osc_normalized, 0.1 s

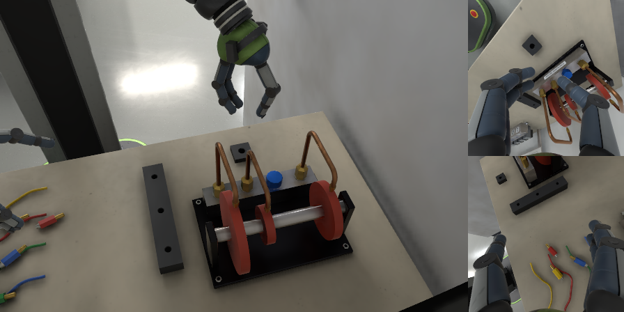R 522 -38 141, 26 63 -73, 87 -48 -11, 126, tips 0 -75 146, 12 74 147, -12 74 147. L 514 342 153, 24 -1 -97, 79 59 19, 36, tips 0 27 146, 12 -25 146, -12 -26 146. Base. Camera 1001 99 658, -59 26 -76, 40 92 1

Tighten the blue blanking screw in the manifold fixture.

done
